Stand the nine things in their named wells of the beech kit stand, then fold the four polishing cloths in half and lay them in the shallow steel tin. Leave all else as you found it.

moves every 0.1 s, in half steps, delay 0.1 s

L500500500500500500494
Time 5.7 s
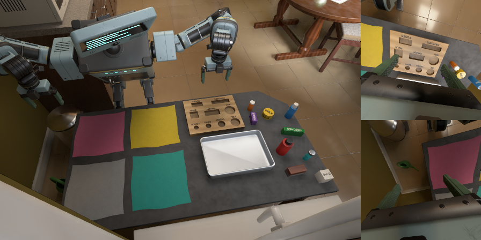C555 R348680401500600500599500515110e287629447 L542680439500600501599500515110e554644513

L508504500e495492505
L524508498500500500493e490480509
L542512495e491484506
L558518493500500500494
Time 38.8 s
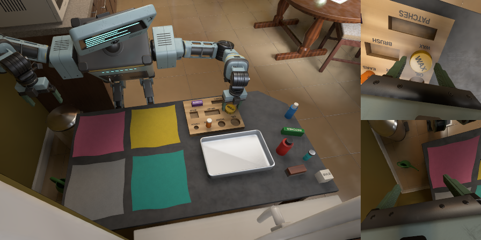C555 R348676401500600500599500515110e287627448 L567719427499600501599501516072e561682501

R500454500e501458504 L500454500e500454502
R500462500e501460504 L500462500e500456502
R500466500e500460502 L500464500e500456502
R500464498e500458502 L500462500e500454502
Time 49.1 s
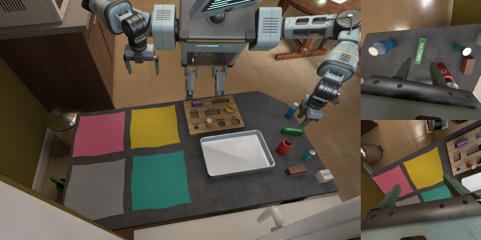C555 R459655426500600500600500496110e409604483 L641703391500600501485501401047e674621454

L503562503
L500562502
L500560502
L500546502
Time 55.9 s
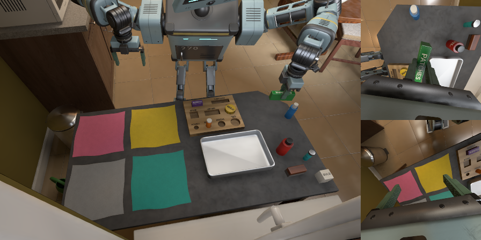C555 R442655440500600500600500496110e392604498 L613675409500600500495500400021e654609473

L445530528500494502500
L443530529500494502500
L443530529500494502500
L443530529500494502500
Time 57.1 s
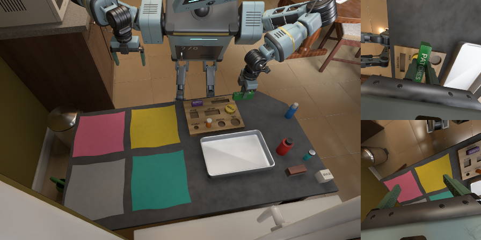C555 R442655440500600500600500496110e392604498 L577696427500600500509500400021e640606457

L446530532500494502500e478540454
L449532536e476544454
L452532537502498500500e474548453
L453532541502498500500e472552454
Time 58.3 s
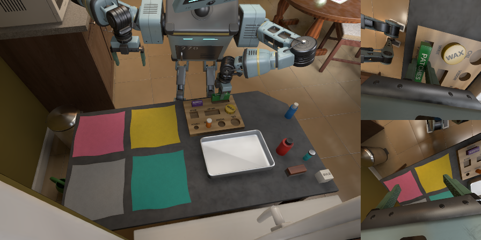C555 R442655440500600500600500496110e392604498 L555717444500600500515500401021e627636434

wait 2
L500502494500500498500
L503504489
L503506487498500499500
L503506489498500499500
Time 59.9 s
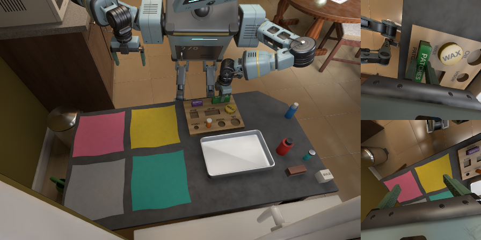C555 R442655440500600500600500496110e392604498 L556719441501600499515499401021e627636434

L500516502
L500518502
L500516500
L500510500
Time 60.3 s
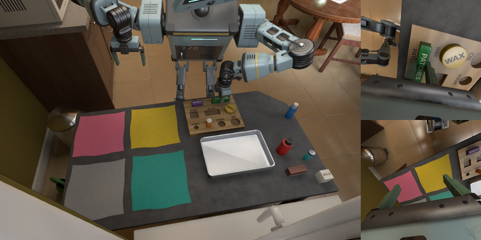C555 R442655440500600500600500496110e392604498 L556722441501600499515499401021e626638433

hold
L500500500
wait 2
L500500500500500500518
hold
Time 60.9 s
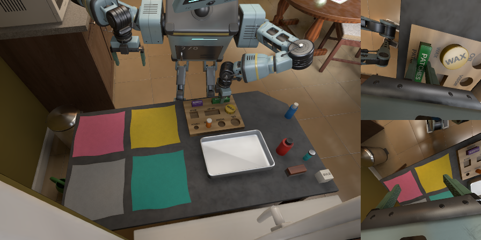C555 R442655440500600500600500496110e392604498 L556723441501600499515499401021e626639433

hold
hold
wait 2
L500484500e503498503
L501466498
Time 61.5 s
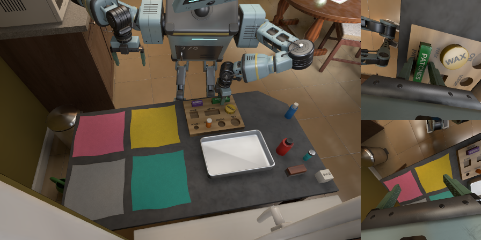C555 R442655440500600500600500496110e392604498 L556723441501600499515499401039e626639433

L508452483
L517444469
L527444454
L538452445e543484532
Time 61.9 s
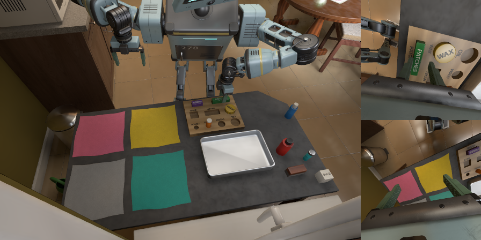C555 R442655440500600500600500496110e392604498 L558713438501600499515499401039e630633436

L546464439
L552474437500498500503
L554476437
L555476439500498500503
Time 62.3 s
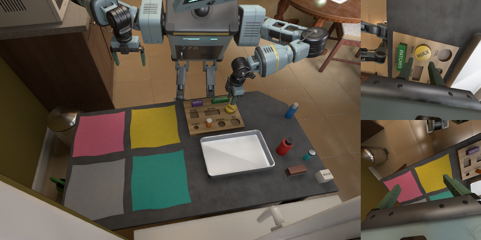C555 R442655440500600500600500496110e392604498 L567705425501600500516500401040e639630443

L555478439
L554480437498498500503e519506518
L554482435e516506514
L554484435e511504510
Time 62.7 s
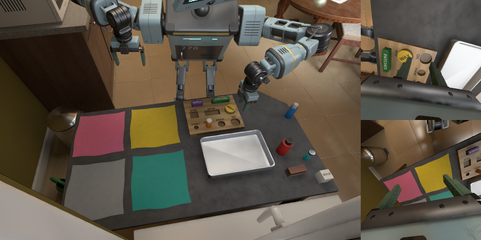C555 R442655440500600500600500496110e392604498 L579700412500600500517500401046e645630448

L553484433e505502505
L551488433500500498504e500504498
L551492431
L550496429
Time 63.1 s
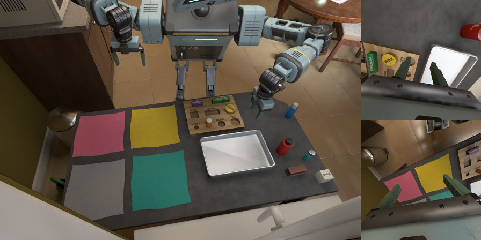C555 R442655440500600500600500496110e392604498 L590696398500600500517500401050e647631449

L550498429
L550498429500500498504
L550500428
L548500428
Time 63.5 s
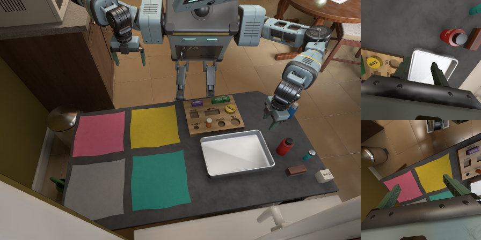C555 R442655440500600500600500496110e392604498 L601696383500600501517501401054e643632446

L547500432
L544500437
L535500450
L524500463498498499503
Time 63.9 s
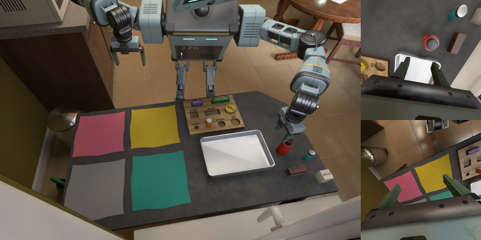C555 R442655440500600500600500496110e392604498 L611696368500600501517501401054e636634440

L514498480
hold
L502500500
hold
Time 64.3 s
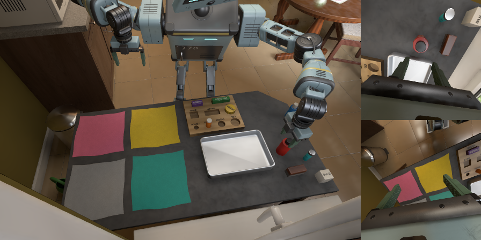C555 R442655440500600500600500496110e392604498 L614695363500600500518500402057e633635437

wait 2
L507504502500502500508
L514508507500502500515
L524514513500502502500
L531520515500502502500
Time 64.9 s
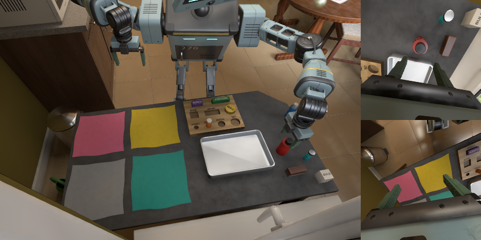C555 R442655440500600500600500496110e392604498 L616696364500600500517500401072e634635438

L528528513
L521536509500502500500
L512540505
L505544503e503526497
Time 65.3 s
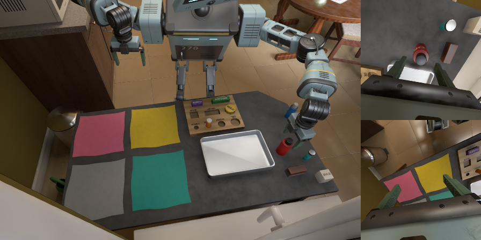C555 R442655440500600500600500496110e392604498 L621702366499600500516500401072e638637441

L500544500
L500542500
L498532500
L498524500
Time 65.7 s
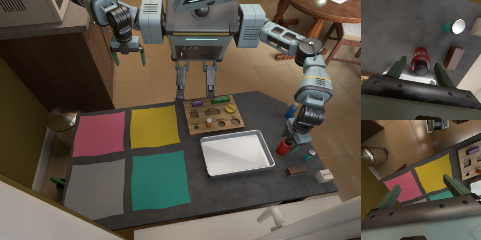C555 R442655440500600500600500496110e392605498 L622711366500600500515500401072e639642440

hold
hold
L500500500500500500497
hold
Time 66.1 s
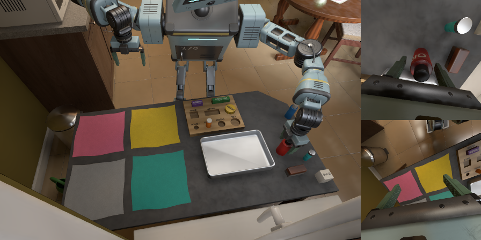C555 R442655440500600500600500496110e392605498 L622715367500600500515500401072e638644440

L500500500500500500497
hold
L500500500500500500497
hold
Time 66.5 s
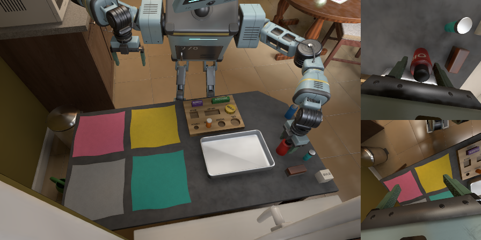C555 R442655440500600500600500496110e392605498 L622715367500600500515500401066e638644440

L500500500500500500497
hold
L500500500500500500497
hold
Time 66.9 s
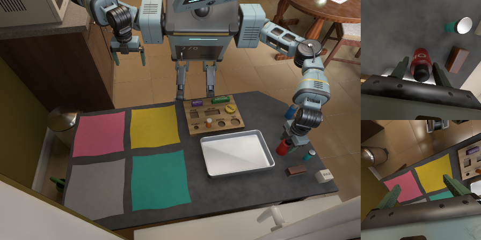C555 R442655440500600500600500496110e392605498 L622715367500600500515500401060e638644440

L500500500500500500497
hold
L500500500500500500497
hold
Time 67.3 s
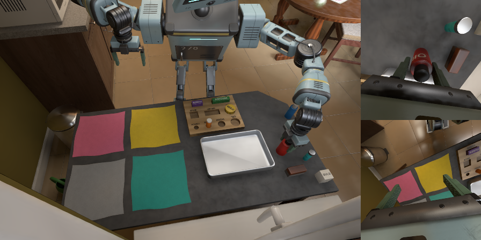C555 R442655440500600500600500496110e392605498 L622715367500600500515500401054e638644440

L500500500500500500497
hold
L500500500500500500497
hold
L500500500500500502497
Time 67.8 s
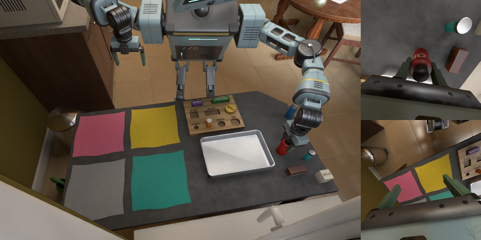C555 R442655440500600500600500496110e392605498 L622715366500600500515500401047e638644440

hold
L500500500500500500500
hold
hold
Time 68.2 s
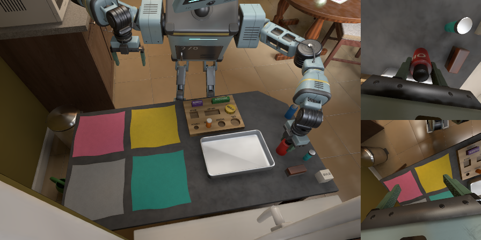C555 R442655440500600500600500496110e392605498 L622715366499600501515501401047e638644440

L500488500
L500472500
L500452498
L500440500
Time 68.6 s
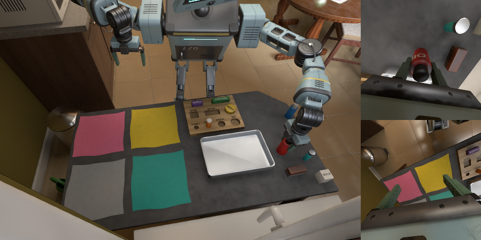C555 R442655440500600500600500496110e392605498 L622712366499600500515501401047e639642440

L497434503
L490438509
L470456522
L455478534
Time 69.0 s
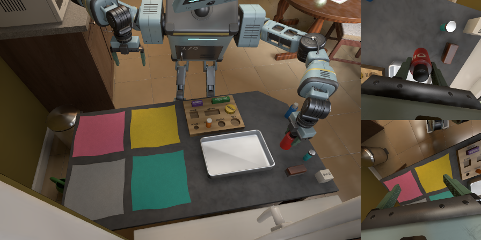C555 R442655440500600500600500496110e392605498 L621699367499600500515500401047e639636442

L447494542
L445500543e513496511
L445500543e514500513
L445500543502500501500
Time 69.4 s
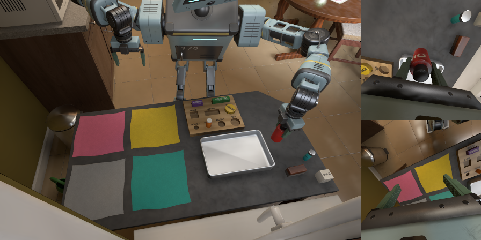C555 R442655440500600500600500496110e392604498 L610696376500600500515500401047e643633445

L445500543
L445500543
L445502545
L445500545500500502500
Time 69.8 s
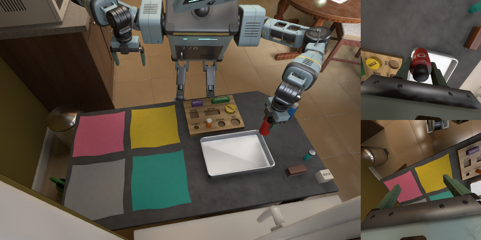C555 R442655440500600500600500496110e392604498 L598696385500600501515501401047e644632446

L445500543
L445500543
L445500543
L445500543e489500490
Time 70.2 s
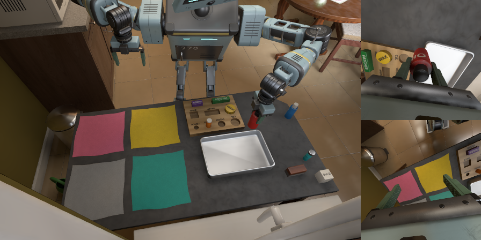C555 R442655440500600500600500496110e392604498 L587697394499600501515501401047e643630446

L445502543
L449508542
L459524533
L472540521
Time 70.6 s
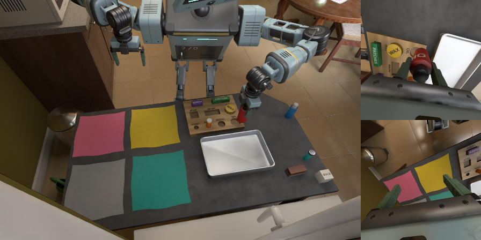C555 R442655440500600500600500496110e392604498 L575698403500600500515500401047e640630444

L488542509
L497532503
L500516500
L500506502
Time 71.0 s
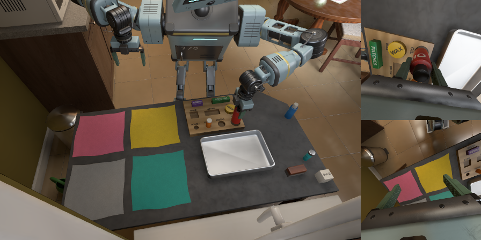C555 R442655440500600500600500496110e392604498 L572706406500600500515500401047e638632441

hold
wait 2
L500500500
L502502500
hold
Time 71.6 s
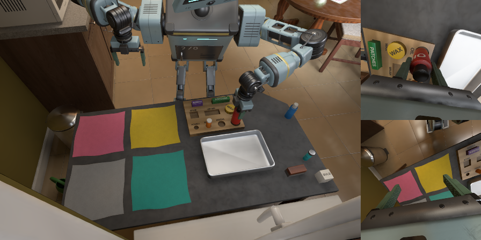C555 R442655440500600500600500496110e392604498 L572707406499600500515501401047e638632441

L502502500
L502504500
L500506500
L500510500
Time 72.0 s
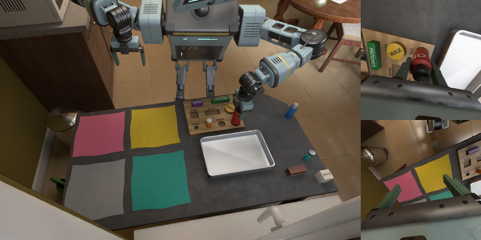C555 R442655440500600500600500496110e392604498 L572707406499600501515501401047e638633441

L500512500
L500514500
L500514500
L500514500
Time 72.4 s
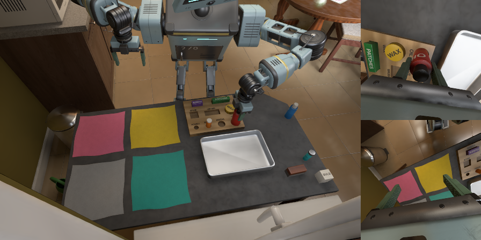C555 R442655440500600500600500496110e392604498 L572710406500600500515500401047e638634441

L500514500
hold
hold
L500500500
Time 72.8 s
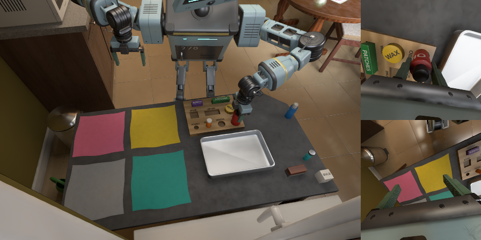C555 R442655440500600500600500496110e392604498 L572713406499600501515501401047e637635440

hold
hold
L500500500500500500517
hold
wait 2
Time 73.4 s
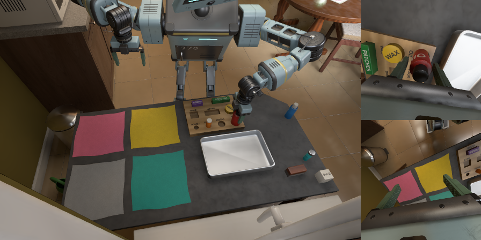C555 R442655440500600500600500496110e392604498 L572713406500600500515501401064e637635440

hold
hold
L500486500
L500468500e503488505
L500446500e506484509
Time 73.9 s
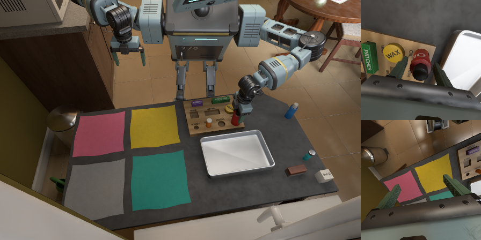C555 R442655440500600500600500496110e392604498 L572711406500600500515500401064e637634441

L500434500
L507426504
L518432512
L539456525500496500500
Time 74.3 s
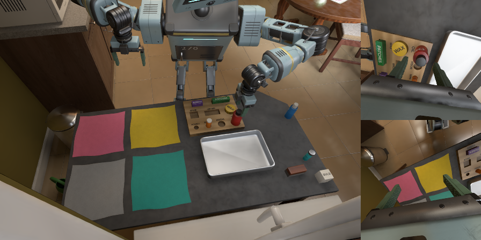C555 R442655440500600500600500496110e392605498 L573696407499600500515500401064e639629443

L561482536500494500500
L569498542500494500500
L569502544500494500497e559520563
L569502542500494498500e556526564
